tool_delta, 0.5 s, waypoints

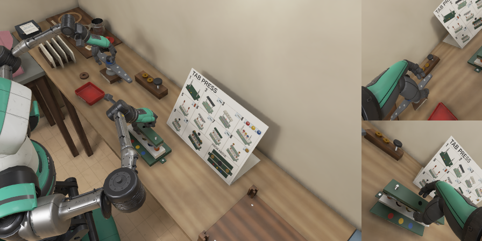R -148 939 755, 0 100 2, 75 -1 66, 50, tips 15 14 124, 24 79 126, 7 79 126, -10 41 64, -22 39 58. L -330 807 1024, 0 100 0, -91 0 -42, 35, tips 15 -22 124, 23 -72 126, 7 -72 125, -10 -40 66, -21 -39 59. Base. Camera 1064, 0 77 64, 100 0 0

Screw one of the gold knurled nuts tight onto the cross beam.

R500500476500500500499t499501500i500500500m500500500r500499502l501500501 L500500500500500500499t500500500i501500500m500500500r500500500l499500500 B500500500
